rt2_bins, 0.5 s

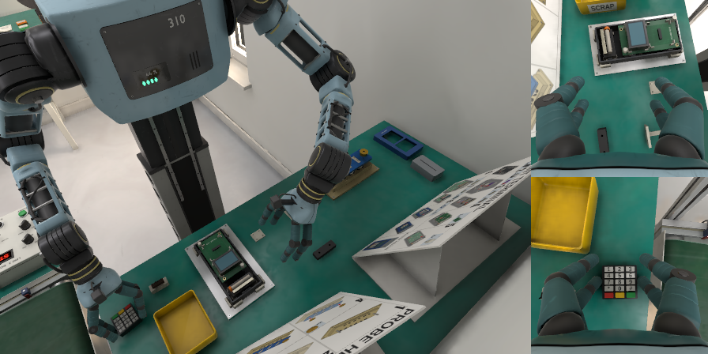R 318 -325 28, 55 6 -83, 10 -99 0, 53, tips 19 -35 131, 19 34 131, -19 34 131, -19 -35 131. L 401 48 101, -9 -54 -84, -99 17 0, 93, tips 19 55 131, 19 -54 131, -19 -55 131, -19 54 131. Base. Camera 726 -189 741, -57 37 -73, 60 80 -6

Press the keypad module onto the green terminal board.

0 128 128 128 128 128 128 255 128 144 124 128 106 120 128 107 120 128 150 120 128 128 128 128 128 128 42 128 128 128 128 128 128 128 128 128 128 128 128 128 128 128
